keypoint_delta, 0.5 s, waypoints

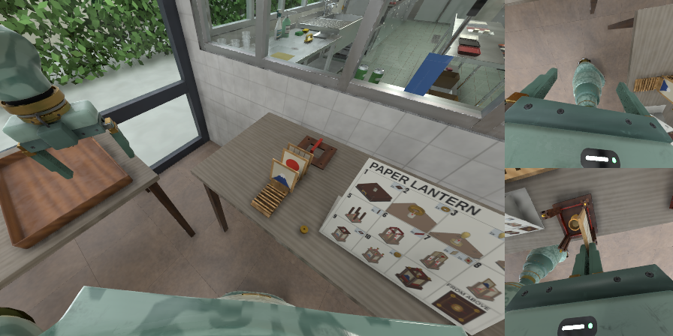R 773 247 -204, 0 100 -1, 79 -1 -61, 4. L -338 276 250, 0 100 0, 87 0 50, 110. Base. Camera 1413, 0 77 64, 100 0 0

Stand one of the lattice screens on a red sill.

R502516498505500496498500502 L500500500 B500500500
